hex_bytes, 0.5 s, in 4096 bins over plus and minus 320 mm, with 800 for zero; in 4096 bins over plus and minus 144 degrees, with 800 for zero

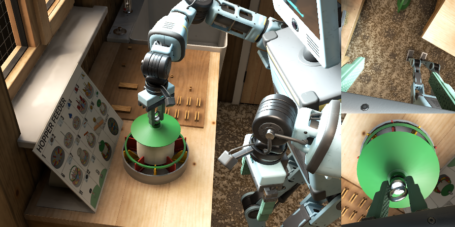R -15 883 957, 0 100 -1, -74 0 -68, 28. L 201 684 521, 0 100 0, -15 0 99, 110. Base. Camera 1082, 2 67 74, 100 -4 0

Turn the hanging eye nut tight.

8008008028007FDA86FD6800800800800800800000800800800
